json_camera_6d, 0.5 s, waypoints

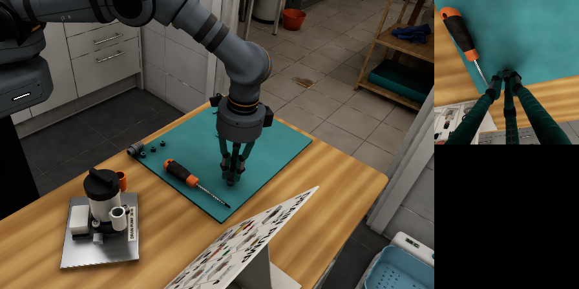R 36 69 879, -8 75 66, 20 -64 74, 17. Base. Camera 672, 8 -75 -65
{"arm": {"position": [0.036, 0.069, 0.879], "rotation": [-0.976, -0.195, 0.101, 0.204, -0.635, 0.745], "gripper": 0.017}, "base": [0.000, 0.000, 0.000]}

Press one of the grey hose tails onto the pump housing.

{"arm": {"position": [0.015, 0.031, 0.833], "rotation": [-0.971, -0.209, 0.119, 0.227, -0.630, 0.742], "gripper": 0.012}, "base": [0.000, 0.000, 0.000]}
